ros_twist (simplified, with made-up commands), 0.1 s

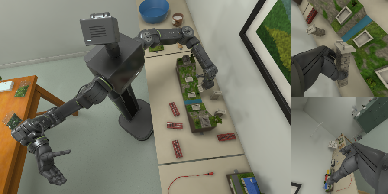R 265 -490 598, 88 47 -10, 44 -87 -22, 81, tips 13 -10 103, 18 89 104, 3 90 105, -11 90 102, -24 88 86. L 479 389 103, -32 45 -84, -70 48 53, 25, tips 13 -13 104, 13 -63 105, 6 -38 52, -9 -36 47, -18 -35 43. Base. Camera 530 -290 1115, -33 29 -90, 80 59 -10

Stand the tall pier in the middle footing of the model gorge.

right_twist: {linear: {x: 0.000, y: 0.000, z: 0.000}, angular: {x: 0.00, y: 0.00, z: 0.00}}
right_gripper: {position: 0.081}
right_thumb: {thumb_x: 0.000, thumb_y: 0.000, thumb_z: 0.000}
right_index: {index_x: 0.000, index_y: 0.000, index_z: 0.000}
right_middle: {middle_x: 0.000, middle_y: 0.000, middle_z: 0.000}
right_ring: {ring_x: 0.000, ring_y: 0.000, ring_z: 0.000}
right_little: {little_x: 0.000, little_y: 0.000, little_z: 0.000}
left_twist: {linear: {x: -0.009, y: -0.025, z: 0.061}, angular: {x: -0.36, y: -0.09, z: 0.59}}
left_gripper: {position: 0.010}
left_thumb: {thumb_x: 0.000, thumb_y: 0.000, thumb_z: 0.000}
left_index: {index_x: 0.000, index_y: 0.000, index_z: 0.000}
left_middle: {middle_x: 0.000, middle_y: 0.000, middle_z: 0.000}
left_ring: {ring_x: 0.000, ring_y: 0.000, ring_z: 0.000}
left_little: {little_x: 0.000, little_y: 0.000, little_z: 0.000}
cmd_vel: {linear: {x: 0.000, y: 0.000}, angular: {z: 0.00}}
